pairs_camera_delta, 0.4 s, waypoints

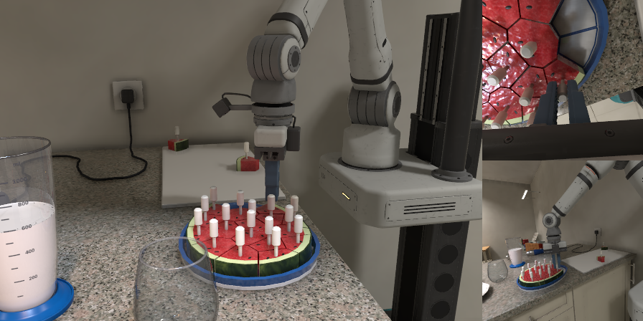R 53 54 735, 1 96 28, 17 -28 95, 11. Camera 323, -1 -96 -28

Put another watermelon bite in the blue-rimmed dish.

position x=+0 y=+1 z=+0 grip=+11
